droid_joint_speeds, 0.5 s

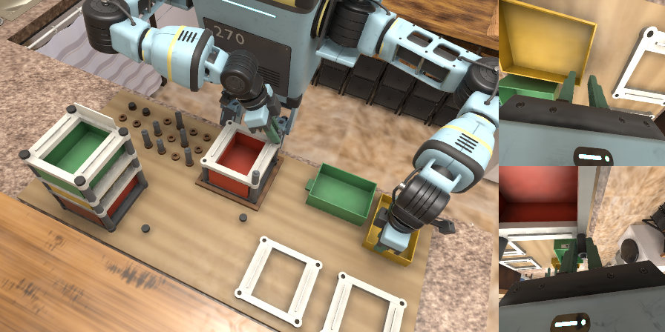R joints 109 -1 -95 101 -83 56 -5, 296 186 142, -12 46 -88, -96 -27 -1, 17. L joints 118 78 -115 95 -88 80 -75, 418 517 74, -1 0 -100, 100 -2 -1, 24. Torso joints 494. Base. Camera 851 343 845, -52 -21 -83, -44 90 5

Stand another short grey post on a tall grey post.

[0.00, 0.01, 0.00, 0.01, -0.01, -0.01, 0.00, 0.72, 0.00, 0.00, 0.00, 0.00, 0.00, 0.00, 0.00, 0.79, 0.000, 0.000, 0.000, 0.000]
